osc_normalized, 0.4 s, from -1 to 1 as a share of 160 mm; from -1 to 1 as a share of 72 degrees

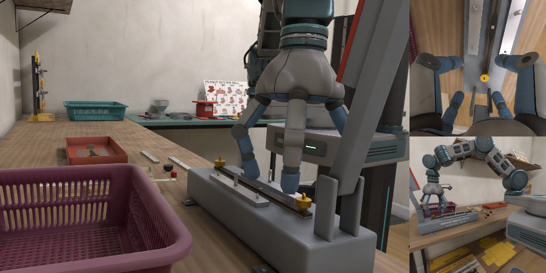R 533 357 118, 8 5 -100, -67 74 -2, 85, tips 0 -49 158, 54 0 158, 0 54 158, -53 0 158. Camera 871 663 230, -54 -83 -15, -84 54 3

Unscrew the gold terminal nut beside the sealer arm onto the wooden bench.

[-0.065, 0.073, -0.052, 0.024, 0.010, -0.161, 0.40, 0.000, 0.094, 0.001, -0.093, 0.000, 0.001, 0.000, -0.092, 0.001, 0.093, 0.000, 0.001]
